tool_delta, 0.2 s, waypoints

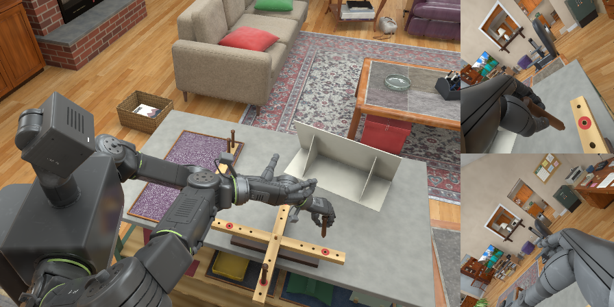R 132 563 553, 67 1 74, 73 15 -66, 81, tips 13 -10 103, 18 89 104, 3 90 105, -11 90 102, -24 88 86. L 294 972 711, 23 97 -2, -97 23 2, 9, tips 13 -28 105, 18 -51 106, 3 -48 105, -10 -44 103, -23 -44 92. Base. Camera 1165, -1 68 73, 100 1 0

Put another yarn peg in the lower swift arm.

R500500500500500500500 L531489522490502507491t500496498i500503499m500500500r500500500l500500500 B500500500
